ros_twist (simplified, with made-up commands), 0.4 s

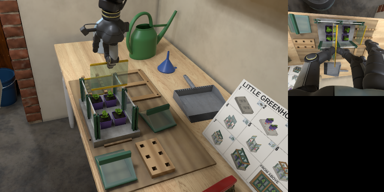R 554 180 338, 0 14 -99, -2 99 14, 0, tips 0 -13 175, 30 96 176, 0 8 177, -30 95 176. Base. Camera 339 -653 787, 33 75 -57, 93 -36 6

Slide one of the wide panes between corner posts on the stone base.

twist: {linear: {x: 0.003, y: -0.175, z: -0.049}, angular: {x: 0.02, y: -0.01, z: 0.00}}
gripper: {position: 0.000}
thumb: {thumb_x: 0.000, thumb_y: 0.000, thumb_z: 0.000}
index: {index_x: 0.000, index_y: 0.000, index_z: 0.000}
middle: {middle_x: 0.000, middle_y: 0.000, middle_z: 0.000}
ring: {ring_x: 0.000, ring_y: 0.000, ring_z: 0.000}
cmd_vel: {linear: {x: 0.000, y: 0.000}, angular: {z: 0.000}}
